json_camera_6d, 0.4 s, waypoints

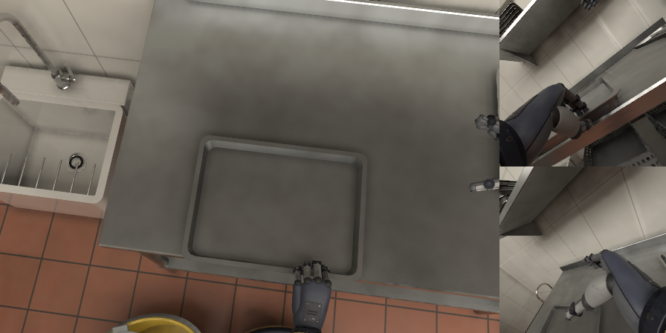R 388 -22 779, -93 -13 35, 22 -95 21, 96, tips 15 -12 123, 21 106 124, 4 106 125, -13 107 122, -28 104 102. L 151 233 1017, 11 -38 92, -14 91 39, 9, tips 15 -30 124, 21 -55 126, 4 -54 124, -13 -54 123, -28 -53 109. Camera 1916, 0 -31 -95
{"right": {"position": [0.388, -0.022, 0.779], "rotation": [-0.309, -0.276, -0.910, 0.217, -0.952, 0.215], "gripper": 0.096, "thumb": [0.015, -0.012, 0.123], "index": [0.021, 0.106, 0.124], "middle": [0.004, 0.106, 0.125], "ring": [-0.013, 0.107, 0.122], "little": [-0.028, 0.104, 0.102]}, "left": {"position": [0.151, 0.233, 1.017], "rotation": [0.985, 0.168, -0.050, -0.136, 0.912, 0.388], "gripper": 0.009, "thumb": [0.015, -0.030, 0.124], "index": [0.021, -0.055, 0.126], "middle": [0.004, -0.054, 0.124], "ring": [-0.013, -0.054, 0.123], "little": [-0.028, -0.053, 0.109]}}

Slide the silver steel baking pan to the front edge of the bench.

{"right": {"position": [0.388, -0.022, 0.779], "rotation": [-0.309, -0.276, -0.910, 0.217, -0.952, 0.215], "gripper": 0.096, "thumb": [0.015, -0.012, 0.123], "index": [0.021, 0.106, 0.124], "middle": [0.004, 0.106, 0.125], "ring": [-0.013, 0.107, 0.122], "little": [-0.028, 0.104, 0.102]}, "left": {"position": [0.146, 0.237, 0.984], "rotation": [0.985, 0.163, -0.048, -0.132, 0.913, 0.387], "gripper": 0.071, "thumb": [0.015, 0.003, 0.125], "index": [0.021, -0.093, 0.126], "middle": [0.004, -0.089, 0.126], "ring": [-0.013, -0.093, 0.122], "little": [-0.029, -0.093, 0.108]}}
